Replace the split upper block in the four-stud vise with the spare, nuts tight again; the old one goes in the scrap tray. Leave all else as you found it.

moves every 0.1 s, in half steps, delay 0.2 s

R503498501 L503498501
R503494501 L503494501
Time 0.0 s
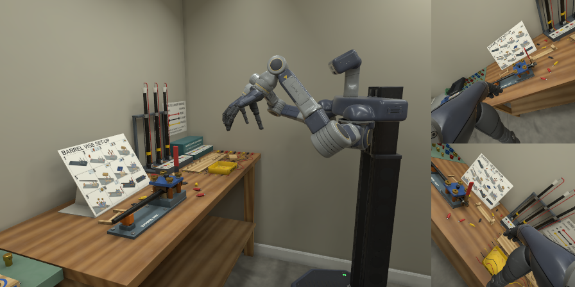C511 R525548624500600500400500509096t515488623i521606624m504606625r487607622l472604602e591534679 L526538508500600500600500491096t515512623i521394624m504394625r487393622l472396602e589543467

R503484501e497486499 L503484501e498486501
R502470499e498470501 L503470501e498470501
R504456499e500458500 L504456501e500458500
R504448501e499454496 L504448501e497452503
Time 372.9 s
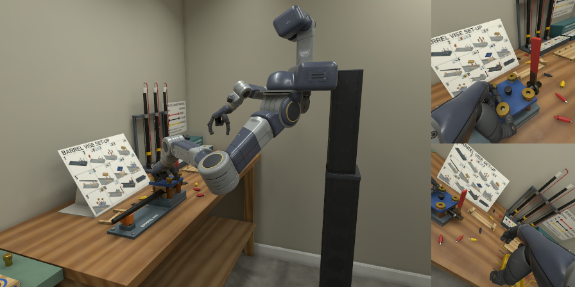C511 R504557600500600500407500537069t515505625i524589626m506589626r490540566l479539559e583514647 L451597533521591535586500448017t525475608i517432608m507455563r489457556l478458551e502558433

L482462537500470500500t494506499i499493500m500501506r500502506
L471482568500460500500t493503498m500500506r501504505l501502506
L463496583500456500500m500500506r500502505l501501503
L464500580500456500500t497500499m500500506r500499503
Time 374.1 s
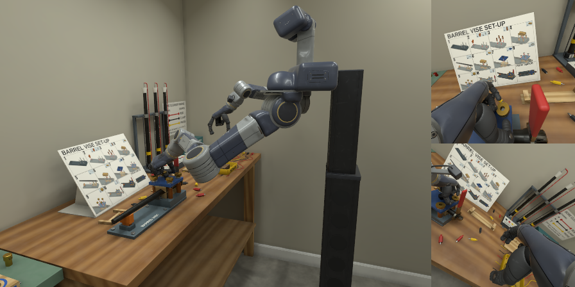C511 R504557600500600500407500537069t515505625i524589626m506589626r490540566l479539559e583514647 L439598556501591541600500497028t516483606i516424607m507456574r490460565l478461559e489559459

Ll500501501
Lt500495500i500505501
hold
Li501505500
Lt501498500i501505500
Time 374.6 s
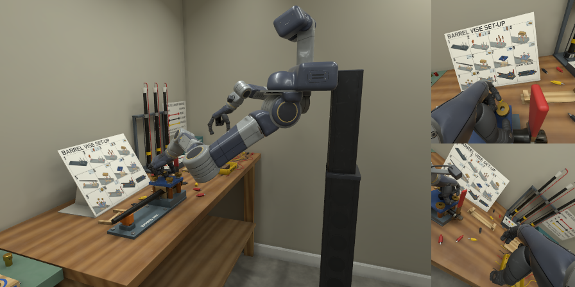C511 R504557600500600500407500537069t515505625i524589626m506589626r490540566l479539559e583514647 L439598557501591541600500497027t516482607i516425607m507456574r490460566l479461560e489559459

Li501505500
Li500505500
Lt500501500i500501500
Lt500495498i501506497m500500499r500500499l500499498
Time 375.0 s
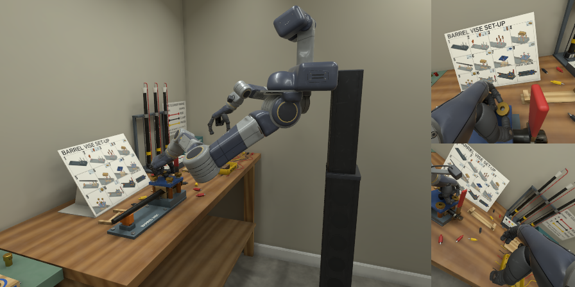C511 R504557600500600500407500537069t515505625i524589626m506589626r490540566l479539559e583514647 L439598557501591541600500497018t517477607i517433608m507456574r490460566l479461560e489559459

Lt501485495i503514493m500500497r500500497l501500497
Lt502477491i504522487l501500497
Lt503476490i505523486m500500497r500500497l501499497
Lt502474488i504525484m500500497r500500497l501500497
L503498501501510502500m500500497r500500497l500500498
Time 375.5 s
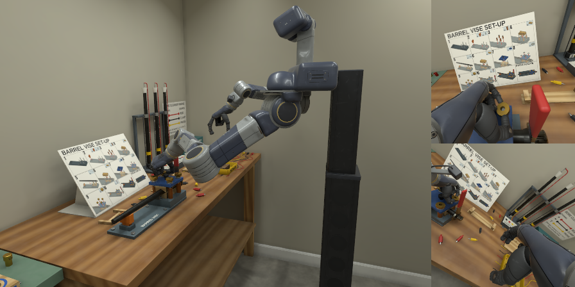C511 R504557600500600500407500537069t515505625i524589626m506589626r490540566l479539559e583514647 L439598556501591540600500498015t517475606i518434607m507456572r490460564l479461558e489559459

L502500499501526502500m500500497r500500497l500500498
L501500502500538500500m500500497r500499497l500500498
L501500502500542500500
L503500503500544500500t499474486m500500497r500499498l500499498
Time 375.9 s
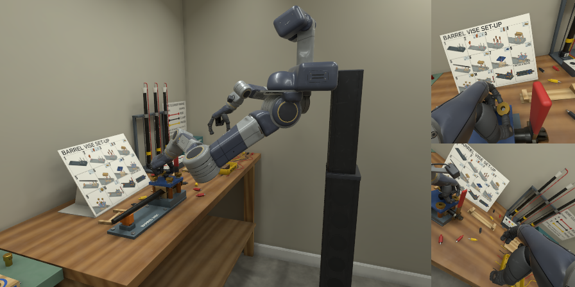C511 R504557600500600500407500537069t515505625i524589626m506589626r490540566l479539559e583514647 L439597556503591540600500492015t518474607i518434608m507456568r490460561l479461555e489558457

L503500503500544500500e491476490
L503500503500544500500
L506500505501542502500t497474485m500499498r499499499l500499499
L506498505501534502500
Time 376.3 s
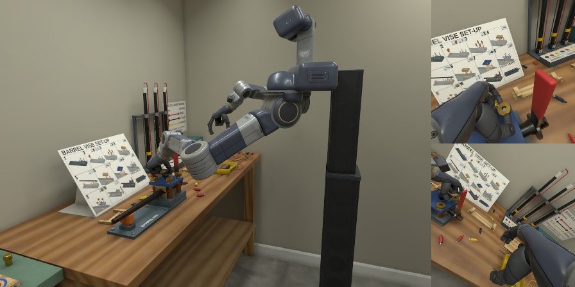C511 R503557600500600500407500537069t515505625i524589626m506589626r490540566l479539559e583514647 L439598556517591537591500459015t522474608i517434608m507456564r490459558l479460552e488554454

hold
Lt495474484r500499499l500499499
L508498504500504500500
hold
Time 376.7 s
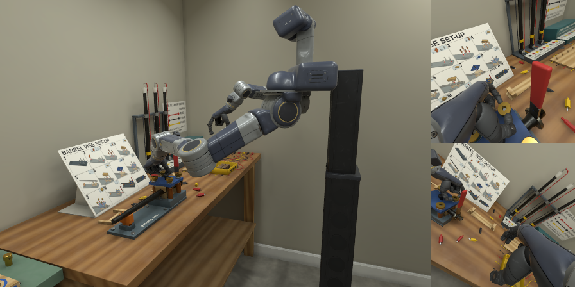C511 R503557600500600500407500537069t515505625i524589626m506589626r490540566l479539559e583514647 L439598556524591533580500441015t524474608i517434607m507455563r490458557l478459551e487553455

hold
L508496504t495477486i505522487
Lt497489495i502510496
L508494504t500501500i500500501
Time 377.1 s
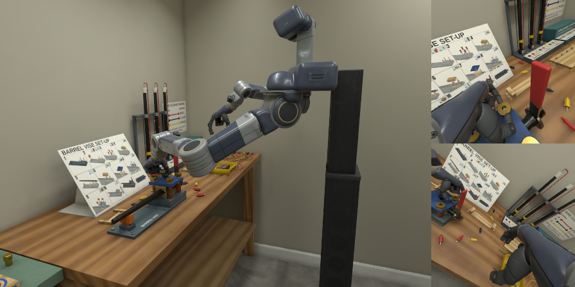C511 R504557600500600500407500537069t515505625i524589626m506589626r490540566l479539559e583514647 L439598556524591533580501440015t524474608i517434608m507455562r490457556l478458551e487553455

L508490504t500502500i500498500
L511472503498494501500t501504500i500497499
L518456497492484500500t500505500i500497499
L539466484486466502500t496508500i499492500m500501504r500501504l501502503e499490490
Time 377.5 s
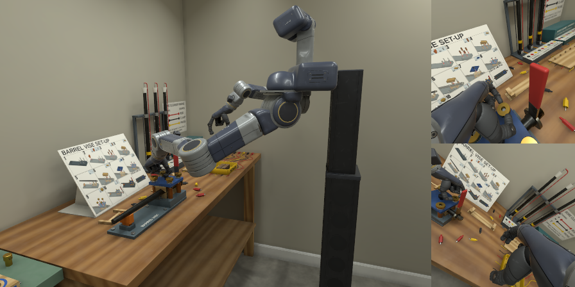C511 R504557600500600500407500537069t515505625i524589626m506589626r490540566l479539559e583514647 L440596557524591533580500440017t524476608i517432608m507455562r490457556l478458551e487552455

L559484475481450506500t495505499m500501506l500501503e506508494
L568496475482442508500t494502499m500500506r500503504l501502506e501512510
L566502475482442508500t496500499m500500506r500501505l500501503e494508527
L547516483485458507500m500500506r500501505
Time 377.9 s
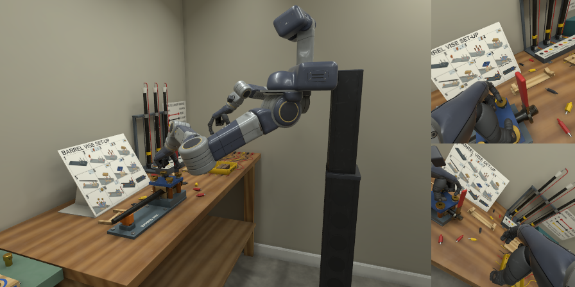C511 R504557600500600500407500537069t515505625i524589626m506589626r490540566l479539559e583514647 L449590553512595528594498465028t520483608i516425608m507456567r490458559l478459553e487551453

L526530490490476503500r500500504l500500502
L513534494496488499500
L505526496498494501500r500500502
L503514497r500500501l501500502
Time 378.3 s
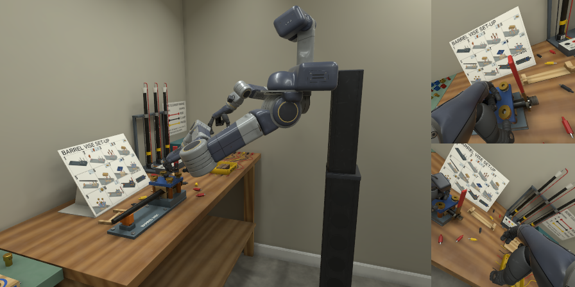C511 R504557601500600500407500537069t515505625i524589626m506589626r490540566l479539559e583514647 L457595549502598522600500492028t517483607i516424608m507456574r490460565l478460557e487554457

hold
hold
Lt500496500i500503500
Lt500494500i500505500
hold
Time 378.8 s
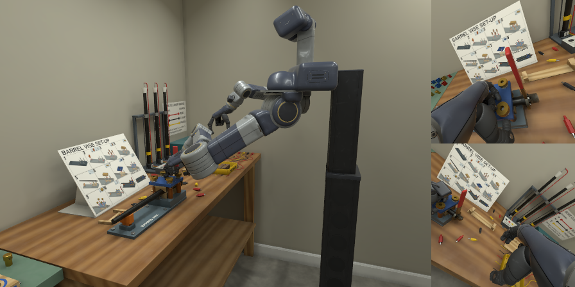C511 R504557600500600500407500537069t515505625i524589626m506589626r490540566l479539559e583514647 L457598549501598521600500494028t516483607i516424608m507456574r490460566l479460559e488556458

Li500505500
Li500505500
Li501505500
Lt501497500i500501500
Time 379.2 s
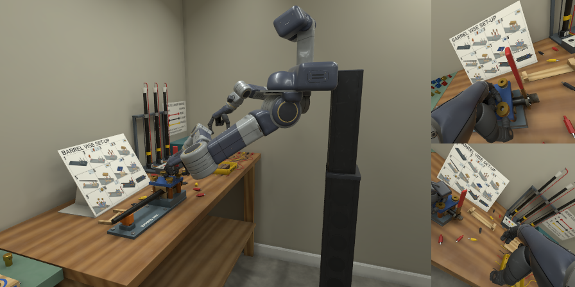C511 R504557600500600500407500537069t515505625i524589626m506589626r490540566l479539559e583514647 L457598549501598521600500494020t516477607i517430608m507456574r490460566l479460559e488556458

Lt501496500
Lt501496499
Lt500497498i501505498
Lt501488495i503515493m500500498r500499498l500500498
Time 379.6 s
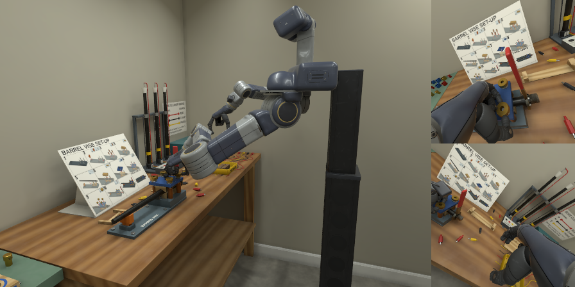C511 R504557600500600500407500537069t515505625i524589626m506589626r490540566l479539559e583514647 L457598549501598521600500494016t517475607i517432608m507456574r490460566l479460559e488556458

Lt502479490i505523487m500500497r500500497
L502498499500502500500t503475488i505524485m500500497r500500497l501500497
L502498499500516500500t503474487i506525485m500500497r500500497
L500498500500532500500m500500497r500500497l501499498e500484475
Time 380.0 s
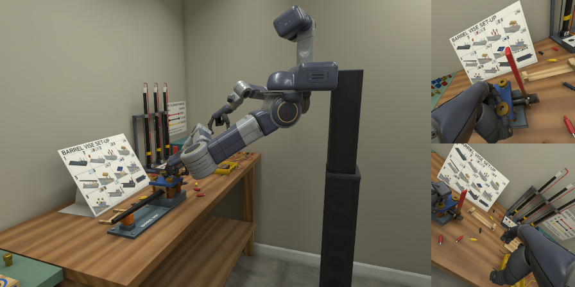C511 R504557600500600500407500537069t515505625i524589626m506589626r490540566l479539559e583514647 L457598549501598521600500493015t517474606i517433608m507456572r490460564l479460557e488556458

L500498500500540500500m500500497r500500497l500500498
L501498502500542500500m500500497r500500497l500500498
L503498503501542502500
L503498503501542502500t496474485m500500497r500499497l500499498e499478477
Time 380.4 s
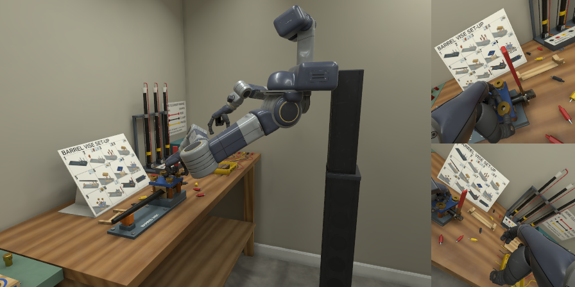C511 R504557600500600500407500537069t515505625i524589626m506589626r490540566l479539559e583514647 L457598548506598520597500474014t522474607i517434608m507456568r490460561l479460555e488553453

L504498505500544500500
L506498506500542500500m500500497l500499498
L505498503500528500500
Lt492475484m500499498r500499499l500499499
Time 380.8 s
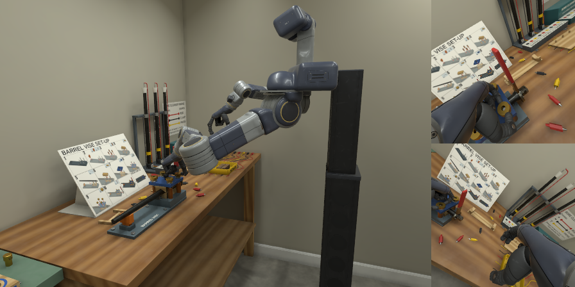C511 R503557600500600500407500537069t515505625i524589626m506589626r490540566l479539559e583514647 L456598549512598517582500443013t526473608i517434608m507456565r490459558l479459552e488549448

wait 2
Lt496485493i503515493
L504496499t499499500i500502500
Lt500502500i500499500
L502492499t500503500i500497500
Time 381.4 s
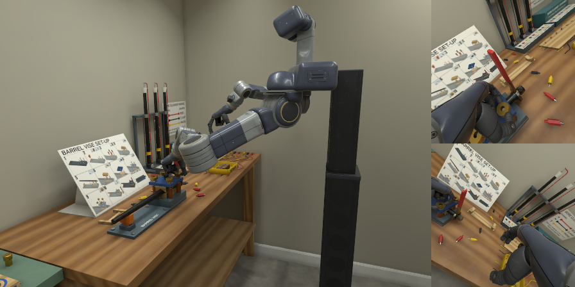C511 R504557600500600500407500537069t515505625i524589626m506589626r490540566l479539559e583514647 L457598549513598516578500437014t525473608i517434608m507455562r490458557l478458551e488548447

L494472495504490499500t500504499i500496499
L482454489508478498500t498507499i499494499m500501503r500501502l500501501e498488492
L454464475513464496500t494508500i499493499m500501506r500500504l501503503e505496488
L428486464517452493500t494505499r500501503l500501503
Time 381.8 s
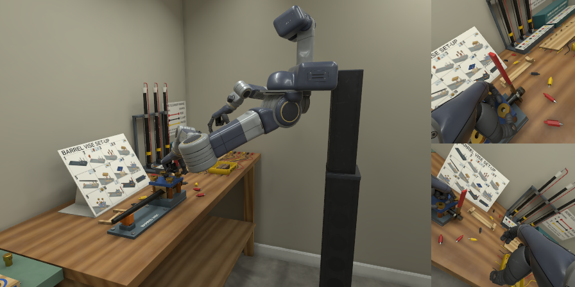C511 R504557600500600500407500537069t515505625i524589626m506589626r490540566l479539559e583514647 L457596549513598516578500437017t525475608i517432608m507455562r490458557l478458551e488547446

L418498461517450493500t494502499m500500506r500501506l500501505
L423504463515454495500t496500499m500500506l500501504
L444518474513462496500r500500504l501501504
L466530484510472497500e506520506
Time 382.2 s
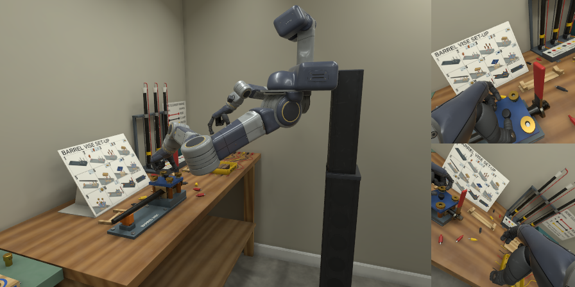C511 R504557600500600500407500537069t515505625i524589626m506589626r490540566l479539559e583514647 L442590543510594532595501468028t519483607i516424607m507456569r491460561l478460555e490549444

L485532492504484499500m499500501r500500502l500500502e506518506
L497526497502492499500l500500501e506518506
L502514499m500500501e503510503
hold
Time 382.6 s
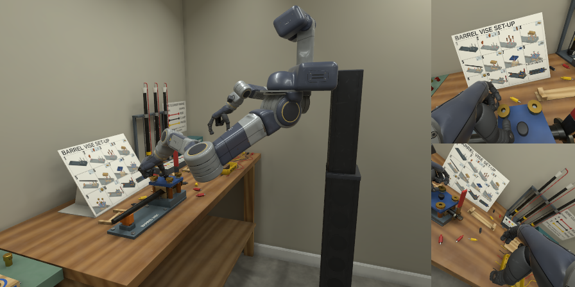C511 R504557600500600500407500537069t515505625i524589626m506589626r490540566l479539559e583514647 L433596540505592540599500489028t517482607i516424607m506456573r491460565l479461559e492554445

hold
hold
Lt500495500i500505501
hold
Li500505500
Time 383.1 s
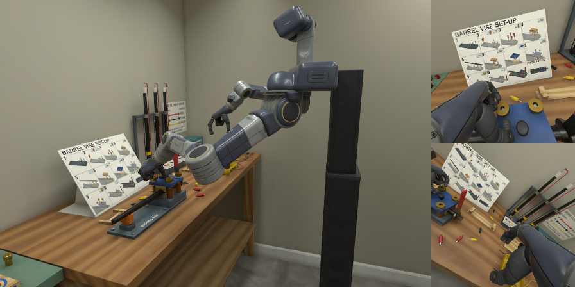C511 R504557600500600500407500537069t515505625i524589626m506589626r490540566l479539559e583514647 L433598540504591540600500490028t517482607i516424607m506456574r491460566l479461559e492555445

Lt500498500i501505500
Li501505500
Lt500501500i501505500
Li500501500
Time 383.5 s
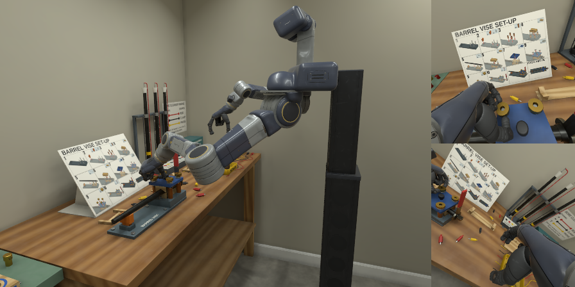C511 R504557600500600500407500537069t515505625i524589626m506589626r490540566l479539559e583514647 L433598540504591540600500490020t517478607i517429608m506456574r491460566l479461559e492555445

Lt501494498i501506497m500500499r499500499l500500499
Lt501484494i502514492m500500497r500500497l500500498
Lt502476490i504522487r500500497l501500497
Li505522487m500500497r500500497l501499497
Lt502480492i504520489m500500497r500500497
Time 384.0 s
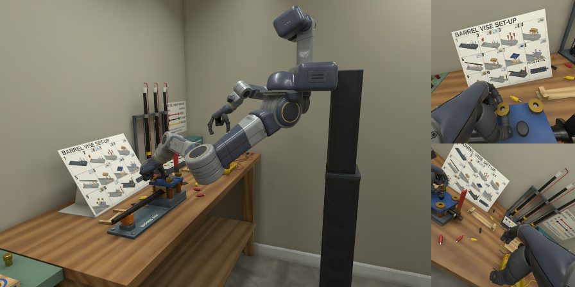C511 R504557600500600500407500537069t515505625i524589626m506589626r490540566l479539559e583514647 L433598540504591540600500490015t517475606i517434607m506456573r490460565l479461559e492555445

L503500501500508500500t501485494i503517492m500500497r500500497l501499498
L502500499500522500500t501489496i503513494m500500497r500500497l500500498
L502500499500534500500t500486494i503516492m500500497r500500497l500500498
L503500501500538500500t499484493i502518491m500500497l500500498
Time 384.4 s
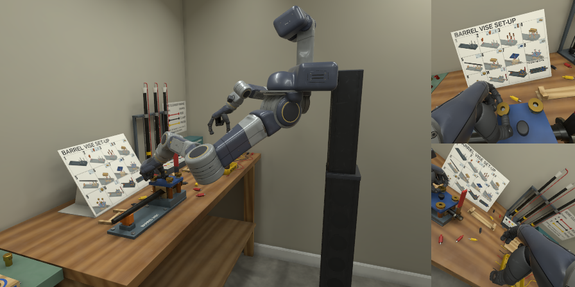C511 R504557600500600500407500537069t515505625i524589626m506589626r490540566l479539559e583514647 L433598540505591540599500489015t517474607i517433608m506456570r490460562l479460556e492555445

L503498501501536502500t499481491i503520489m500500497r500499498l500499498e491478497
L503498501501536502500t498479489i504522488m500500497
L503498503500538500500t498476487i505524486m500499498r499499498l500499499
L505498503500540500500t496475486i504524485m500499498r499499499l500499499
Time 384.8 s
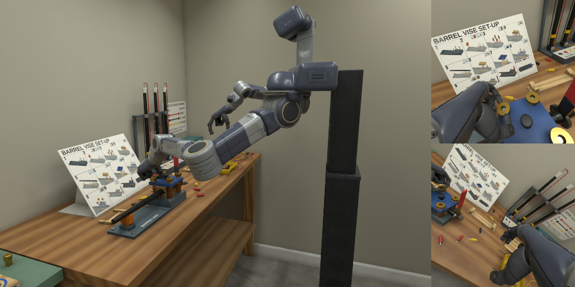C511 R503557600500600500407500537069t515505625i524589626m506589626r490540566l479539559e583514647 L433598539515591538593500463014t521474607i517434607m506456565r491460558l479460553e491551443

L504498501500532500500t496474485
L506498500r500498499
L507498502500506500500
hold
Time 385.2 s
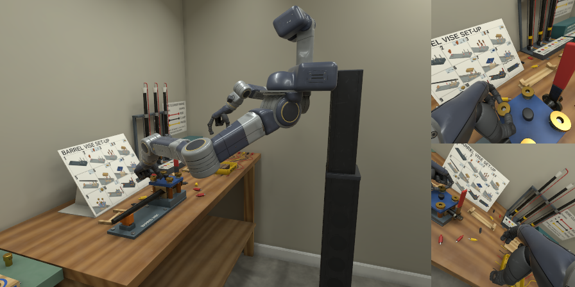C511 R503557600500600500407500537069t515505625i524589626m506589626r490540566l479539559e583514647 L432598540524591533581500441015t524474608i517434607m506455563r490459557l478458551e490550445

hold
L507496502t497486494i503514494
Lt500501500i500501500
L507494502t500502500i500499500
L507490502500502500500t499503500i499497500
L507472502500494500500t499504499i499497499
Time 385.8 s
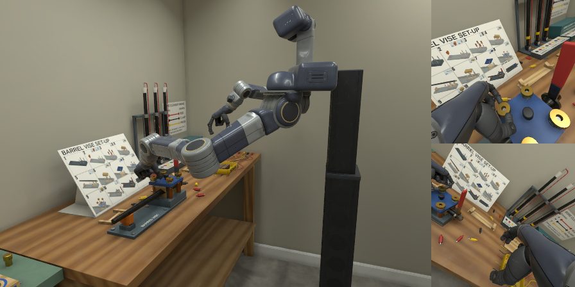C511 R503557600500600500407500537069t515505625i524589626m506589626r490540566l479539559e583514647 L432598540524591533580500440015t525474609i517434608m506455562r490457556l478458551e490550445

L506458506500482500500t497507499i499493499m500501503r500501502l500501501
L515468527500466500500t495506499i499492500m500501506r500503503l500501503e494492506
L523484545499452498500t494504499m500500507r500502506l500501503e497524530
L526494557500444500500m500500506r500501504l501502506e495538552
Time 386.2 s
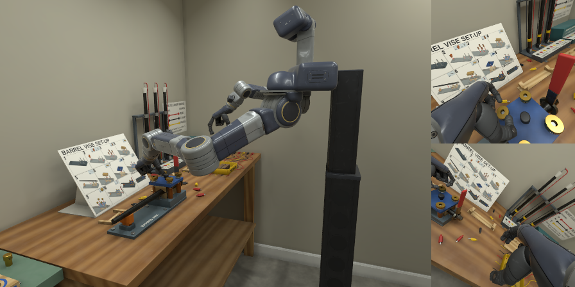C511 R504557600500600500407500537069t515505625i524589626m506589626r490540566l479539559e583514647 L434592541522591534583500444022t523479608i517429607m506455563r490457556l478459551e489548444

L525502561500438500500t497500499m500500505e487532567
L520514550501450502500m500501504r500500502l501501504e488524562
L513528529501470502500r500500502
L507532510500486500500r500500502
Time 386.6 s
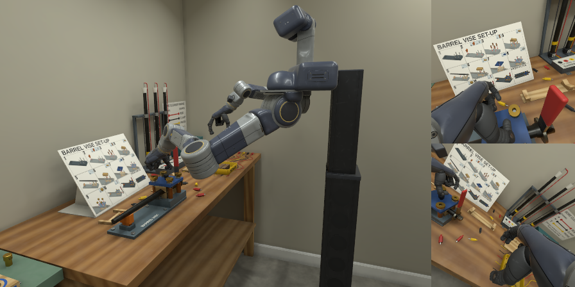C511 R504557600500600500407500537069t515505625i524589626m506589626r490540566l479539559e583514647 L438591552508591540598499482028t517483607i516423607m506456571r490460562l479461557e488554453

L504526501500494500500m500500501r500500502l500500501
L501514497r500500502
Lr500500502
L502500499
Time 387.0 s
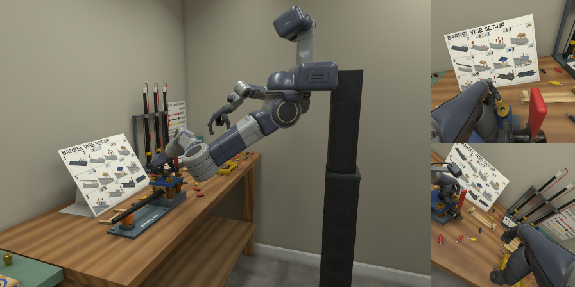C511 R504557600500600500407500537069t515505625i524589626m506589626r490540566l479539559e583514647 L439596557502591541600500496028t517482606i516423607m506457574r490460564l479461559e488558459

hold
Lt500499500i500502500
Lt500495500i500505500
hold
Li500505500
